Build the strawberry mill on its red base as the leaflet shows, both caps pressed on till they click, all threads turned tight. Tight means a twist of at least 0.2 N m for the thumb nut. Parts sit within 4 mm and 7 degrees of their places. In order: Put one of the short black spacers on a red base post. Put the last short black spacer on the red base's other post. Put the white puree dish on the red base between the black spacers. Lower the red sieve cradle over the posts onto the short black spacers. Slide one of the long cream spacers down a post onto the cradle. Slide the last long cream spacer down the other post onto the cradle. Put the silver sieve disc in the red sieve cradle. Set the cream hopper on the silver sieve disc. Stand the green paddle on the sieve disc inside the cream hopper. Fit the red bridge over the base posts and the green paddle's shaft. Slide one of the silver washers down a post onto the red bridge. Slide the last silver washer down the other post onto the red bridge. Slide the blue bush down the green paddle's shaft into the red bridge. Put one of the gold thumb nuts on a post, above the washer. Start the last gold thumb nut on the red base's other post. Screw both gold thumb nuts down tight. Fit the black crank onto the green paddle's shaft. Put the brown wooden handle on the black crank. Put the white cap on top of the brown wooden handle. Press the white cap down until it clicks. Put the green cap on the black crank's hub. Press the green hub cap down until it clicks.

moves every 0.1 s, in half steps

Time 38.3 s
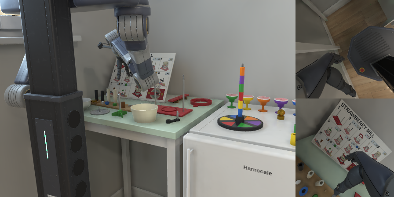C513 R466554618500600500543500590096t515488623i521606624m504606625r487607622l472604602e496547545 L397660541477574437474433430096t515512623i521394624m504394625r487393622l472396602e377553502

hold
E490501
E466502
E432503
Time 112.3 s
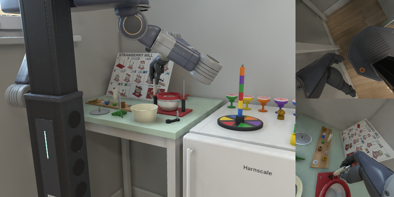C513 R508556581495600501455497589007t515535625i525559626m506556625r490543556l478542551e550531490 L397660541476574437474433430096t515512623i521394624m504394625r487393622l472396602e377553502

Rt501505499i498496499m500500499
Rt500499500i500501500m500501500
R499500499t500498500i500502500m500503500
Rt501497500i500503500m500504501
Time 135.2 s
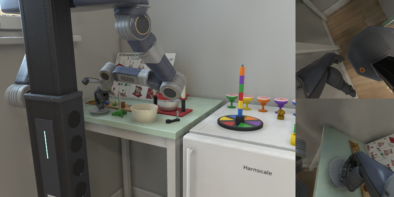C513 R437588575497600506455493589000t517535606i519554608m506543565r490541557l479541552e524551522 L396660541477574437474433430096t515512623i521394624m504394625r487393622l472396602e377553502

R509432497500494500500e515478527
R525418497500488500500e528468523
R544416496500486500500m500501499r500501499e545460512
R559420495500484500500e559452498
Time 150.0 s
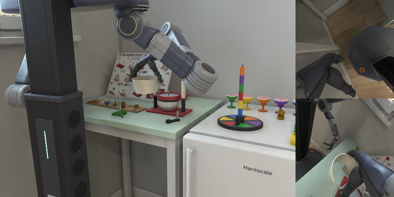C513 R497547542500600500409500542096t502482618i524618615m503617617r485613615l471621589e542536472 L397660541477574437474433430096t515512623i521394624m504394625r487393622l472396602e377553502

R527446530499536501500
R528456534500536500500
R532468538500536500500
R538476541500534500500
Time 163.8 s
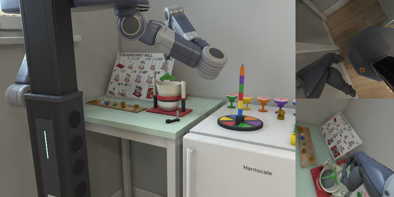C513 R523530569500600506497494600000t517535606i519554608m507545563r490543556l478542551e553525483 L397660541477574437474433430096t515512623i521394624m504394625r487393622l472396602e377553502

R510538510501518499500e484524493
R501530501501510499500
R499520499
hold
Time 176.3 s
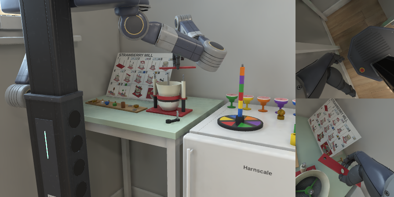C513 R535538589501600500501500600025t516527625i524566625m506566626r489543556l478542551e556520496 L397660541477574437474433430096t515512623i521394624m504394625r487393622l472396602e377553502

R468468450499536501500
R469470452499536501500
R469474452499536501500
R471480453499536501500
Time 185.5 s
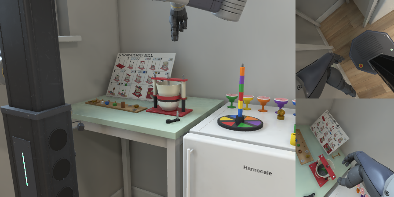C513 R530503555500600501513499599046t516516625i524577626m507577626r490540566l478539560e562478465 L407631499469575441466433434096t515512623i521394624m504394625r487393622l472396602e383524464

hold
R499502507
hold
R498496490500500500500
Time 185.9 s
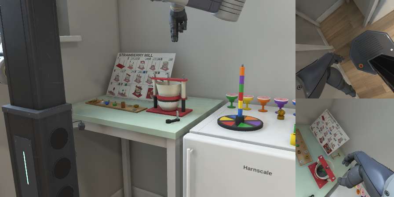C513 R530504558500600500512500599046t516516625i524577626m507577626r490540566l478539560e562478466 L407631501469574440466433434096t515512623i521394624m504394625r487393622l472396602e383524464

R498496490
hold
hold
hold
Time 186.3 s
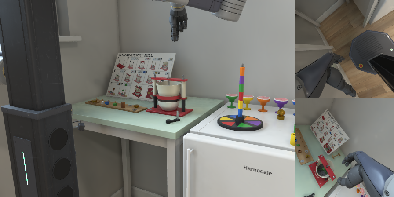C513 R530504557500600500512500599046t516516625i524577626m507577626r490540566l478539560e562478466 L407631500469574441466433434096t515512623i521394624m504394625r487393622l472396602e383524464

E501500
E514498
E541494
E572490
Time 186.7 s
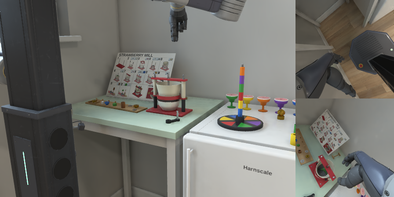C513 R530504557500600500512500599046t516516625i524577626m507577626r490540566l478539560e562478466 L407631500469574441466433434096t515512623i521394624m504394625r487393622l472396602e383524464

E593488
E593487
E572490
hold
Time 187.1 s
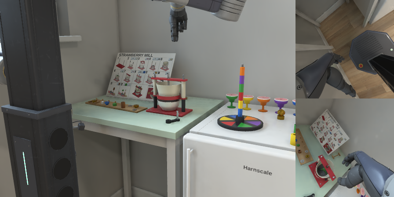C513 R530504557500600500512500599046t516516625i524577626m507577626r490540566l478539560e562478466 L407631500469574441466433434096t515512623i521394624m504394625r487393622l472396602e383524464

hold
hold
hold
hold
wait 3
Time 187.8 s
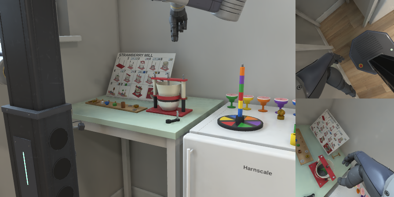C513 R530504557500600500512500599046t516516625i524577626m507577626r490540566l478539560e562478466 L407631500469574441466433434096t515512623i521394624m504394625r487393622l472396602e383524464

L500492504499506498500
L503476514500514494500
L507460523498524490500e474496511
L514446529497536486500e464496517
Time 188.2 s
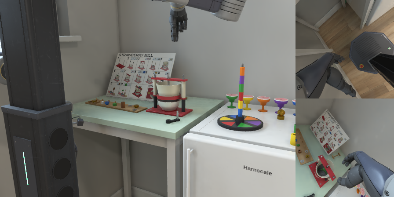C513 R530504557500600500512500599046t516516625i524577626m507577626r490540566l478539560e562478466 L408626504466575443456434439096t515512623i521394624m504394625r487393622l472396602e380524465

L522430532497546482500e460496523
L528416532498554479500e455496527
L535406527496562476500e455496534
L540400518496566474500e458496539
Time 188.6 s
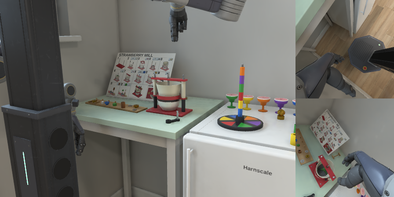C513 R530504557500600500512500599046t516516625i524577626m507577626r490540566l478539560e562478466 L413611510459580455430441460096t515512623i521394624m504394625r487393622l472396602e370522471

L541400509497568471500e462496539
L535406501497564473500e466496538
L528420495499556477500e473498535
L520438492499544483500e481498527
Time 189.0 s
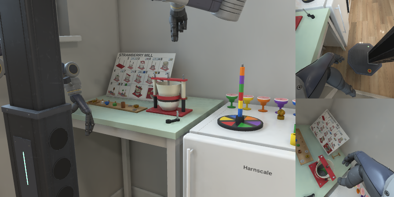C513 R530504557500600500512500599046t516516625i524577626m507577626r490540566l478539560e562478466 L422588513460589477409460506096t515512623i521394624m504394625r487393622l472396602e362521479

L510460492500528489500e490500517
L504482494500514494500
L501496497
hold
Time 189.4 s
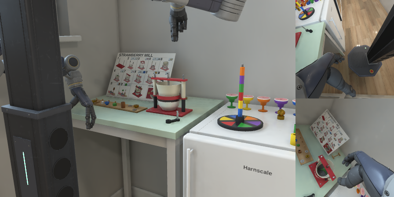C513 R530504557500600500512500599046t516516625i524577626m507577626r490540566l478539560e562478466 L424583512462591483408465519096t515512623i521394624m504394625r487393622l472396602e361521481

hold
hold
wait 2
L501498508503498501500
L505494528506494500500
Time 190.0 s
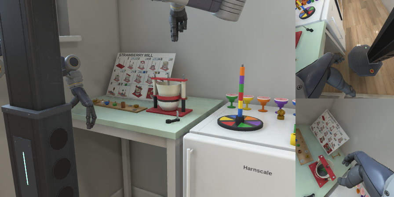C513 R530504557500600500512500599046t516516625i524577626m507577626r490540566l478539560e562478466 L424583514462591483408465517096t515512623i521394624m504394625r487393622l472396602e361521481

L511488554512488497500
L515480578518482497500e529522514
L516470597522476495500e536526520
L514458613524472495500e548532521
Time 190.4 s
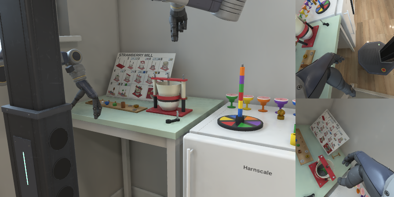C513 R530504557500600500512500599046t516516625i524577626m507577626r490540566l478539560e562478466 L428578533467594491406466498096t515512623i521394624m504394625r487393622l472396602e368526484

L510448624525466492500e559534523
L504440624526460489500e568532524
L493434620525456487500e573530526
L482430609523452486500e577526529
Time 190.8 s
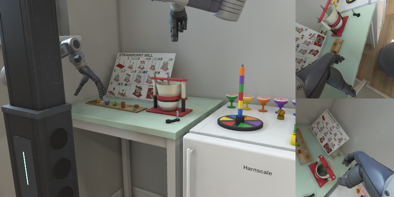C513 R530504557500600500512500599046t516516625i524577626m507577626r490540566l478539560e562478466 L428564561477597499410478463096t515512623i521394624m504394625r487393622l472396602e383533489

L474432595518452486500e579522530
L467438578514452486500e581514529
L465446562510454483500
L463456546507458484500
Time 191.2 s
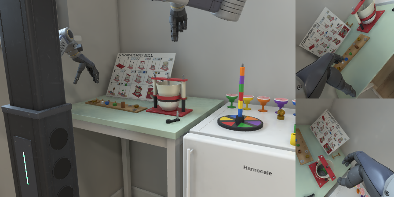C513 R530504557500600500512500599046t516516625i524577626m507577626r490540566l478539560e562478466 L422551578489599501428493431096t515512623i521394624m504394625r487393622l472396602e400537495

L465466532503462486500e563502522
L472476520501468487500e557498518
L479486511500476489500e544496512
L483490505499484492500e530496509
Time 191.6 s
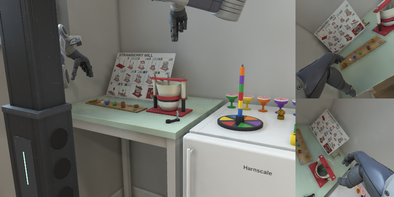C513 R530504557500600500512500599046t516516625i524577626m507577626r490540566l478539560e562478466 L417547582499600500444499417096t515512623i521394624m504394625r487393622l472396602e412536499

L489494500500490496500e518498506
Le507500501
L499500498
hold
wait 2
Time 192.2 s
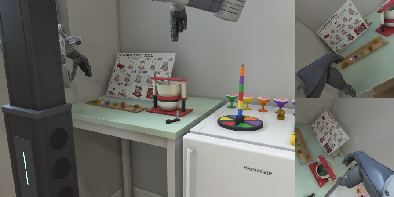C513 R530504557500600500512500599046t516516625i524577626m507577626r490540566l478539560e562478466 L416546582500600500447500415096t515512623i521394624m504394625r487393622l472396602e414536500

Rt499497500i499505501m499494497
Rt499487501i496515502m498481486
Rt500478500i494522500m499470468
Rt500476498i494522497m500476460
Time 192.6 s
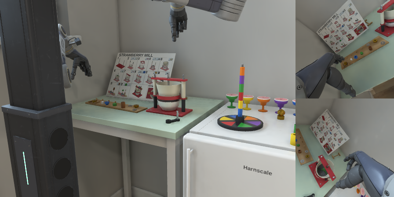C513 R530504557500600500512500599056t515504626i520592627m505556610r490540566l478539560e562478466 L416546582500600500447500415096t515512623i521394624m504394625r487393622l472396602e414536500

Rt500484497i495513496m501487469
Rt500492498m501496484
Rm501498493
Rm500500495
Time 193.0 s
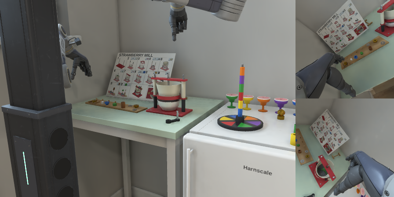C513 R530504557500600500512500599069t515488623i515601625m506543577r490540566l478539560e562478466 L416546582500600500447500415096t515512623i521394624m504394625r487393622l472396602e414536500

R496496500t500505501i499496500m500500496
R482490509t500511501i500489500
R463492522500498500500t500513501
R448522532t500512498
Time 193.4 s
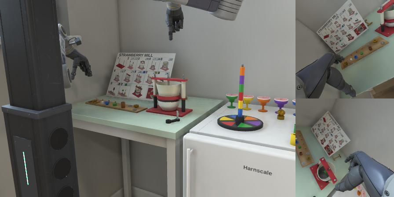C513 R525503561500600500512500599052t515500624i515590626m506543574r490540566l478539560e561477470 L416546582500600500447500415096t515512623i521394624m504394625r487393622l472396602e414536500

R439552540502498499500t500511492i500492488
R435566542t501513484i501488482e472526546
R438572539502498499500t501510485i501490484e472524542
R441572535t501511490i501492493
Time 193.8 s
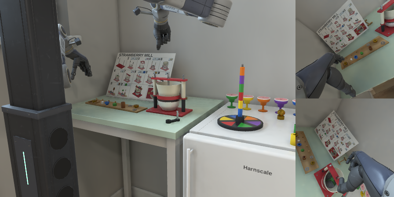C513 R511519570500600500510500599030t516515609i516577608m506543574r490540566l478539560e555482480 L416546582500600500447500415096t515512623i521394624m504394625r487393622l472396602e414536499

R441574535t499503498i500499499r500500499
R442574537501498502500t500510497i501491497m500500497r500500497l500501498
R442574537t500502499i500497499m500501500r500500499l501500500
R444572536502498499500t501509497i502490497m500500498r500500499l501500498e457524537
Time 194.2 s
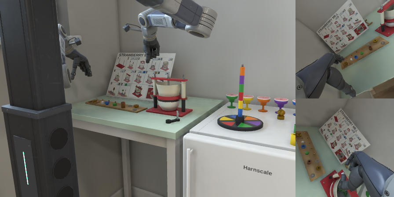C513 R500534578500600500509500600019t516523606i517570606m506544573r490540564l479539559e546490489 L416546582500600500447500415096t515512623i521394624m504394625r487393622l472396602e414536499

R444574536t501499500i500502501m500500502r500500502l500500501e453522539
R444574536502498499500t500501500i500498500m500499500r500500501l500501500e448524537
R445576535t500496501i499505502m500500502l500500501e445524534
R448578532503498501500
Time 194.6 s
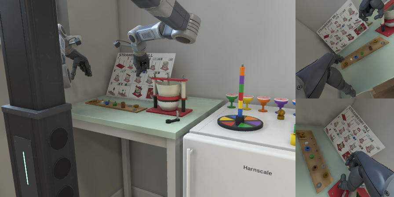C513 R486553587500600500507500600019t517523606i517570607m506543574r490540566l479539559e534495498 L416546582500600500447500415096t515512623i521394624m504394625r487393622l472396602e414536499

R450580531
R454582530
R461584525502498499500
R469584519e437518515
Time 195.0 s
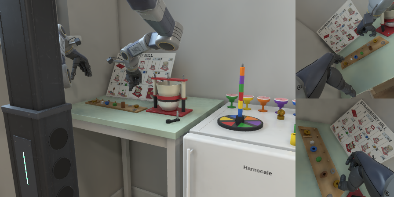C513 R476572594501600501505499600021t517522606i517572608m506544575r490540566l479539559e519501503 L415546582500600500447500415096t515512623i521394624m504394625r487393622l472396602e414536499

R479578513e443514513
R492562506503500501500e457514507
R498544501
R501528497
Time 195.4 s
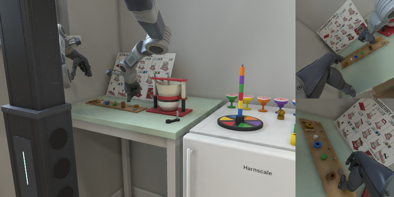C513 R474585595500600501505499600021t517522606i517572608m506544575r490540566l479539559e509504505 L415546583500600500447500415096t515512623i521394624m504394625r487393622l472396602e414536500

R501516497
R501506497
hold
hold
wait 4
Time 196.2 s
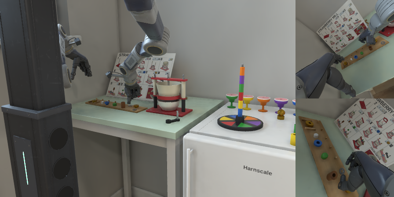C513 R474587595500600502505498600021t517522606i517572608m506544575r490540566l479539559e508505505 L416546582500600500447500415096t515512623i521394624m504394625r487393622l472396602e414536500

R502498495
hold
hold
R503500497
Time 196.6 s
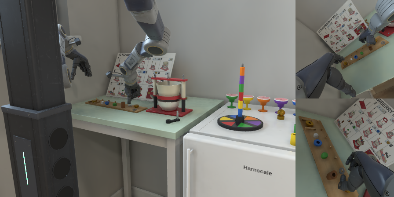C513 R474587595500600502505498600021t517522606i517572608m506544575r490540566l479539559e508505505 L416546582500600500447500415096t515512623i521394624m504394625r487393622l472396602e414536500

R503508497
R505518496
R503520497
R501518497
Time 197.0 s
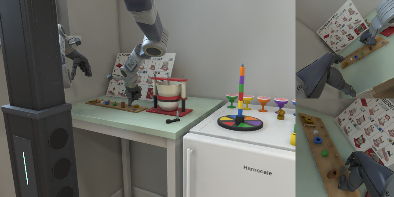C513 R475590595500600502505498600021t517522606i517572608m506544575r490540566l479539559e506506504 L416546582500600500447500415096t515512623i521394624m504394625r487393622l472396602e414536500

hold
hold
hold
Rt500504500i500496500
Rt500505500i500495500
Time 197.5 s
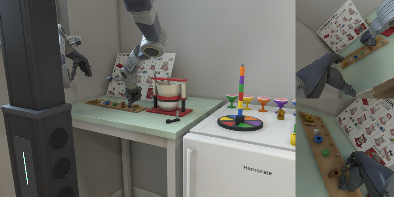C513 R475591595500600502505498600020t517522606i517571608m506544575r490540566l479539559e505506504 L415546582500600500447500415096t515512623i521394624m504394625r487393622l472396602e414536500

Ri501495500
Ri501495500
Ri501495500
Rt500502500i500495500
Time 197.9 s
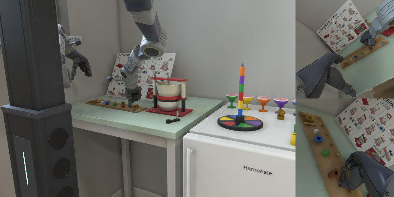C513 R475591595500600502505498600013t517527606i518566608m506544575r490540566l479539559e505506504 L415546582500600500447500415096t515512623i521394624m504394625r487393622l472396602e414536500

Rt501503500i500495500
Rt501504500i500495500
Rt501504500i501495500
Rt500501499i500498499m500500499
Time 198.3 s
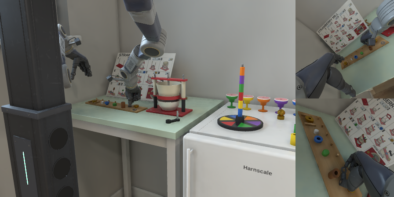C513 R475591595500600502505498600009t517529607i518561609m506544574r490540566l479539559e505506505 L416546582500600500447500415096t515512623i521394624m504394625r487393622l472396602e414536500

Rt500503498i501496497m500500497r500500497l500500498
Rl501500497
Rt500505498i501494497m500500497r500500497
Rt500504498m500500497r500500497l501501498
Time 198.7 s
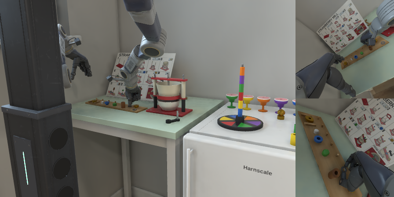C513 R475591595500600502505498600008t517530607i518562608m506544571r490540563l479539557e505506504 L415546582500600500447500415096t515512623i521394624m504394625r487393622l472396602e414536500

Rm500500497r500500497l500500498
hold
Rm500500497r500501497l500500498
hold
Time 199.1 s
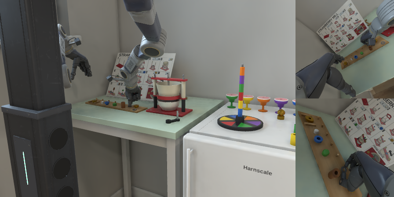C513 R475591595500600502505498600008t517530607i518562608m506544567r490541559l479540554e505506504 L415546582500600500447500415096t515512623i521394624m504394625r487393622l472396602e414536500

R501488497m500500497l500501498
R501474497
R501454497502502499500m500501498r499501499l500501499
R502436495500506500500e538480502
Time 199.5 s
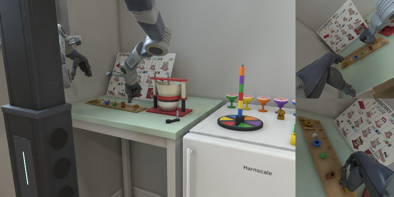C513 R475584595500600502507498600009t517530607i518562608m506544565r490542558l478541552e509505504 L416546583500600500447500415096t515512623i521394624m504394625r487393622l472396602e414536500

R513418490500512500500e548476500
R524404486500516500500e554476495
R535402481500518500500e554476491
R547406476498520501500e554476489
